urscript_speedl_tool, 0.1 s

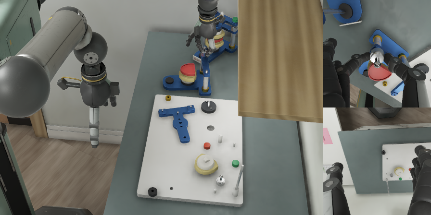R -163 844 823, 0 100 0, 9 0 100, 126, tips 0 -75 145, 23 74 147, 0 74 147, -23 74 147. L 169 1093 1454, 0 100 0, 56 0 -83, 21, tips 0 20 144, 23 -77 145, 0 -18 146, -23 -78 145. Base. Camera 1223, 0 70 72, 100 0 0

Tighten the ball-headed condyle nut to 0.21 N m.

speedl(in_tool([0.000, 0.000, 0.000, 0.00, 0.00, 0.00]), a=5) # right
rq_move(0) # right
set_thumb([0.000, 0.000, 0.000]) # right
set_index([0.000, 0.000, 0.000]) # right
set_middle([0.000, 0.000, 0.000]) # right
set_ring([0.000, 0.000, 0.000]) # right
speedl(in_tool([-0.002, 0.004, -0.007, 0.00, -0.01, -1.33]), a=5) # left
rq_move(212) # left
set_thumb([0.000, 0.025, 0.005]) # left
set_index([0.000, 0.000, 0.000]) # left
set_middle([0.000, -0.035, 0.010]) # left
set_ring([0.000, 0.000, 0.000]) # left
set_base([0.000, 0.000, 0.00])
